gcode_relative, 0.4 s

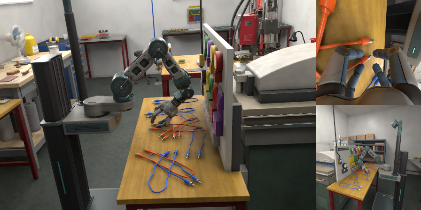R 379 57 830, -68 9 -72, -42 77 49, 39, tips 0 -29 157, 29 0 157, 0 30 157, -29 0 157. Base. Camera 521 -1462 1522, -8 93 -36, 100 5 -7

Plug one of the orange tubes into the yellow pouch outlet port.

G91 G1 X0.5 Y1.0 Z0.3 A0.0 B0.0 C0.0 S22.1
M100 (thumb) 0.0 10.0 -2.7
M100 (index) -13.4 0.0 -5.1
M100 (middle) 0.0 -13.5 -5.1
M100 (ring) 12.6 0.0 -4.4
